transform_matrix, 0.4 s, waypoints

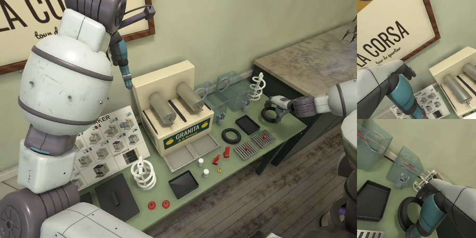R 526 -558 90, 10 -17 -98, 91 -38 16, 95, tips 21 1 153, 30 116 155, 6 116 154. L 722 179 547, 0 0 -100, -100 0 0, 119, tips 21 14 152, 30 -130 154, 6 -130 154. Base. Camera 214 276 869, 56 -34 -75, -54 -84 -2
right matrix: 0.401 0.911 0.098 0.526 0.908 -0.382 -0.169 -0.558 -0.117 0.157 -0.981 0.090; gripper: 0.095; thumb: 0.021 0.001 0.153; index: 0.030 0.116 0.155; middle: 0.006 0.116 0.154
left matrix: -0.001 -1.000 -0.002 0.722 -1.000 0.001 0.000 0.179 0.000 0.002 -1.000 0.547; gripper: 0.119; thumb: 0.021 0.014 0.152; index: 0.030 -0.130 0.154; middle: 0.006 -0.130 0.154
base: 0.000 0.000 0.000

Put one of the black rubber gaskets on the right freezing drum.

right matrix: 0.166 0.931 0.325 0.541 0.923 -0.030 -0.385 -0.466 -0.349 0.364 -0.864 0.123; gripper: 0.080; thumb: 0.022 0.028 0.153; index: 0.030 0.101 0.156; middle: 0.006 0.104 0.154
left matrix: -0.001 -1.000 -0.001 0.722 -1.000 0.001 0.000 0.179 0.000 0.001 -1.000 0.548
